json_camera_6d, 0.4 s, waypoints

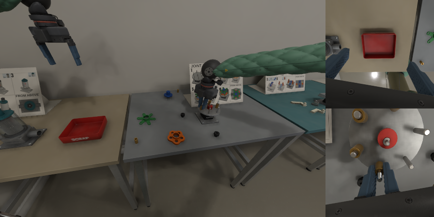R 227 -14 631, 0 81 58, 58 47 -66, 14. L -419 -199 465, -1 81 58, 100 5 -6, 110. Base. Camera 451, 0 -81 -58
{"right": {"position": [0.227, -0.014, 0.631], "rotation": [0.814, -0.337, 0.472, 0.580, 0.475, -0.662], "gripper": 0.014}, "left": {"position": [-0.419, -0.199, 0.465], "rotation": [0.076, -0.581, 0.811, 0.997, 0.049, -0.058], "gripper": 0.110}, "base": [0.000, 0.000, 0.000]}

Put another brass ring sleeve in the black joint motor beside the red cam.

{"right": {"position": [0.227, -0.013, 0.632], "rotation": [0.816, -0.336, 0.471, 0.579, 0.476, -0.662], "gripper": 0.028}, "left": {"position": [-0.419, -0.200, 0.465], "rotation": [0.083, -0.579, 0.811, 0.997, 0.050, -0.066], "gripper": 0.110}, "base": [0.000, 0.000, 0.000]}
